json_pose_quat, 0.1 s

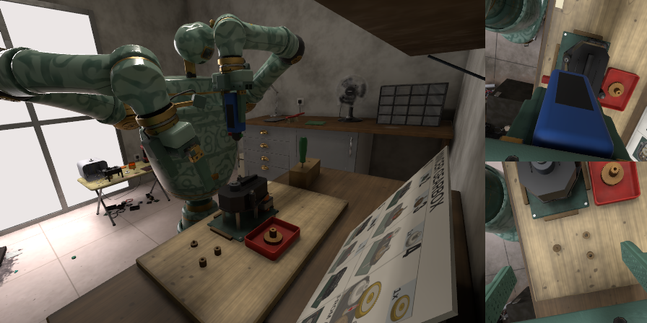R 476 -230 221, -8 33 -94, 98 20 -1, 110. L 378 -31 314, 0 0 -100, 98 20 0, 42. Base. Camera 893 -402 390, -76 57 -31, 62 79 -6
{"right": {"position": [0.476, -0.230, 0.221], "rotation": [0.134, -0.622, -0.765, -0.104], "gripper": 0.110}, "left": {"position": [0.378, -0.031, 0.314], "rotation": [0.001, 0.631, 0.775, 0.000], "gripper": 0.042}, "base": [0.000, 0.000, 0.000]}

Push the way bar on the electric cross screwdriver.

{"right": {"position": [0.476, -0.229, 0.221]}, "left": {"position": [0.378, -0.031, 0.309], "gripper": 0.032}}
